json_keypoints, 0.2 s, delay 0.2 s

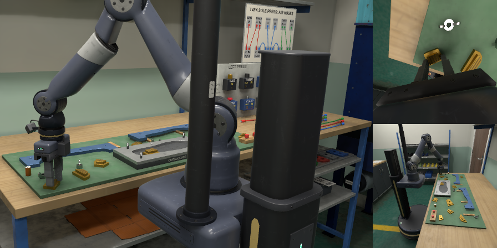R 377 308 35, 0 0 -100, 64 -77 0, 33. Base. Camera -617 653 457, 75 -62 -24, -63 -78 4
{"arm": {"points": [377.4, 308.0, 154.7, 359.9, 328.3, 34.8, 393.7, 287.4, 34.7]}, "base": [0.0, 0.0, 0.000]}

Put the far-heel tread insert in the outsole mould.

{"arm": {"points": [377.1, 307.9, 159.4, 364.6, 322.4, 39.4, 388.8, 293.2, 39.4]}, "base": [0.1, -0.1, 0.001]}
